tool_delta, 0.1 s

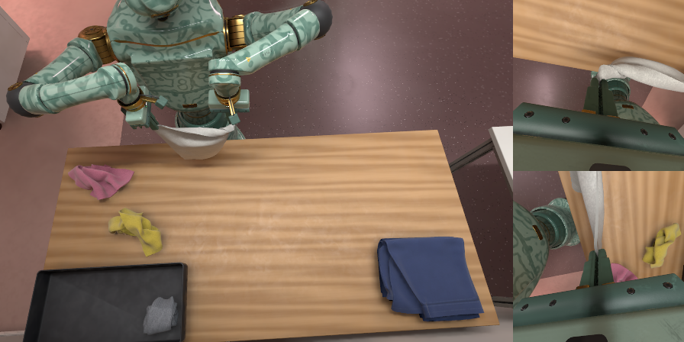R -321 782 458, 10 99 0, 5 -1 -100, 3. L -77 777 474, 1 100 -1, -100 1 0, 3. Base. Camera 1108, 0 93 36, 100 0 0

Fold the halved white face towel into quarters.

R501499498500497500499 L499498503498499494497 B500500500
